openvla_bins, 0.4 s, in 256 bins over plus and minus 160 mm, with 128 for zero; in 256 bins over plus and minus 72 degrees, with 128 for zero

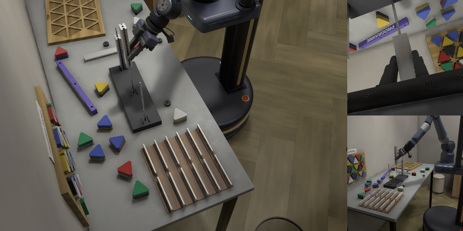R -162 -227 1278, -65 63 43, 37 76 -54, 30. Base. Camera 1167, -1 -57 -82

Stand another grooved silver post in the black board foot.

128 165 180 128 128 128 0 128 128 128
